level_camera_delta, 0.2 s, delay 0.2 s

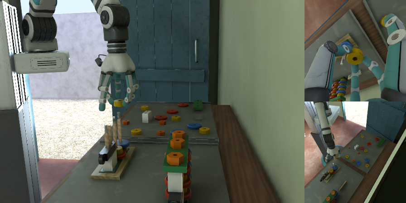R -108 188 875, 0 100 0, 99 0 -15, 33, tips 0 -25 145, 89 -29 145, 14 20 146, -15 20 146, -89 -29 145. Base. Camera 358, -1 22 98, 100 3 0

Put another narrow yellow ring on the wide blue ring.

R501496445499500500485t500506497i500500500m496495497r504494497l500500500 B500500500
